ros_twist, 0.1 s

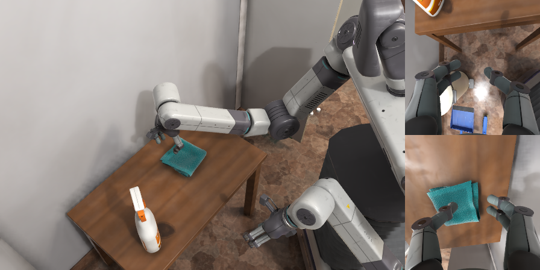R 736 -254 540, 9 -3 -100, 70 -71 9, 54, tips 0 -36 145, 12 35 147, -12 34 147. L 494 104 569, 46 -18 -87, -72 -65 -25, 42, tips 0 30 145, 12 -29 147, -12 -29 147. Camera 646 531 1567, -2 -62 -78, -100 8 -3

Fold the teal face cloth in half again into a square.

right_twist: {linear: {x: -0.079, y: -0.030, z: 0.047}, angular: {x: -0.01, y: -0.24, z: 0.00}}
right_gripper: {position: 0.059}
right_thumb: {thumb_x: 0.000, thumb_y: -0.013, thumb_z: 0.000}
right_index: {index_x: 0.000, index_y: 0.012, index_z: 0.000}
right_middle: {middle_x: 0.000, middle_y: 0.012, middle_z: 0.000}
left_twist: {linear: {x: 0.000, y: 0.000, z: 0.000}, angular: {x: 0.00, y: 0.00, z: 0.00}}
left_gripper: {position: 0.042}
left_thumb: {thumb_x: 0.000, thumb_y: 0.000, thumb_z: 0.000}
left_index: {index_x: 0.000, index_y: 0.000, index_z: 0.000}
left_middle: {middle_x: 0.000, middle_y: 0.000, middle_z: 0.000}
